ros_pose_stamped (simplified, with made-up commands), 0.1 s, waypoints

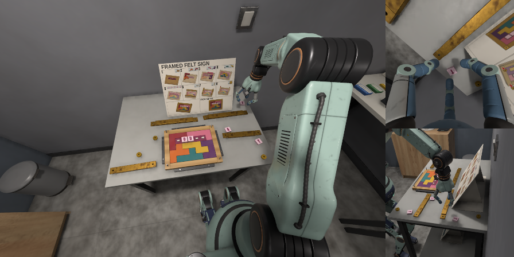R 542 -180 105, 0 1 -100, 94 33 0, 48, tips 0 -32 146, 28 16 147, -28 16 146. Base. Camera 44 201 656, 52 -7 -85, -14 -99 0
pose: {position: {x: 0.5423, y: -0.1799, z: 0.1047}, orientation: {x: -0.578, y: -0.816, z: -0.002, w: 0.003}}
gripper: {position: 0.0480}
thumb: {thumb_x: 0.0000, thumb_y: -0.0322, thumb_z: 0.1463}
index: {index_x: 0.0276, index_y: 0.0163, index_z: 0.1471}
middle: {middle_x: -0.0275, middle_y: 0.0156, middle_z: 0.1464}
base: {forward: 0.0000, left: 0.0000, turn_left: 0.000}

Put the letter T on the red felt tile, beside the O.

pose: {position: {x: 0.5881, y: -0.2024, z: 0.0920}, orientation: {x: -0.590, y: -0.807, z: -0.003, w: -0.001}}
gripper: {position: 0.0479}
thumb: {thumb_x: 0.0000, thumb_y: -0.0320, thumb_z: 0.1463}
index: {index_x: 0.0275, index_y: 0.0163, index_z: 0.1472}
middle: {middle_x: -0.0274, middle_y: 0.0157, middle_z: 0.1463}
base: {forward: 0.0001, left: -0.0003, turn_left: 0.000}
